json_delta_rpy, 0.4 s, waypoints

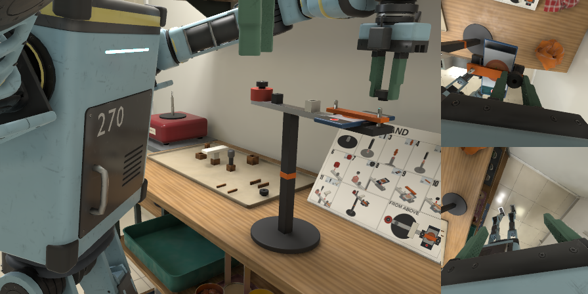R 373 -216 494, 0 0 -100, 0 -100 0, 110. L 568 101 405, -2 0 -100, 70 -72 -2, 28. Base. Camera 432 -654 498, -22 94 -27, 97 23 0

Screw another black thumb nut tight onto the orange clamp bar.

{"right": {"position": {"x": 0.1, "y": 0.2, "z": 0.5}, "rotation": {"roll": 0.0, "pitch": -0.2, "yaw": 0.0}}, "left": {"position": {"x": 1.6, "y": -14.9, "z": -3.0}, "rotation": {"roll": -0.1, "pitch": -0.1, "yaw": -0.7}, "grip": 0.01}, "base": {"forward": 0.1, "left": 0.0, "turn_left": 0.0}}
